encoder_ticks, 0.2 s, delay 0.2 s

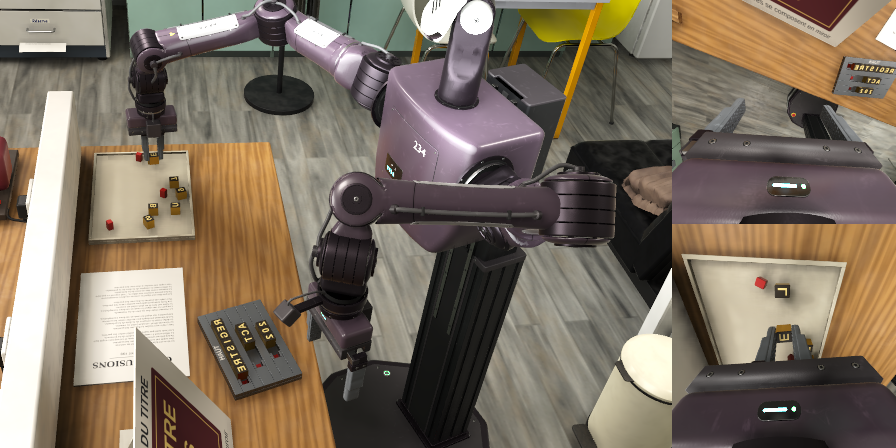R joints 105 72 -121 68 -77 10 4, 454 -574 890, 0 0 -100, -99 16 0, 21. L joints 157 45 -147 101 -82 40 127, 456 331 1127, 0 0 -100, 0 -100 0, 110. Torso joints 716. Base. Camera 881 973 2029, -41 -65 -64, -89 45 10
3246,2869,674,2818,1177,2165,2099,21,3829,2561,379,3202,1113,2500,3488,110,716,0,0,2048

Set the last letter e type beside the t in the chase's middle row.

3303,2870,644,3062,1184,2117,1956,0,3830,2559,379,3200,1113,2501,3487,110,715,0,0,2048
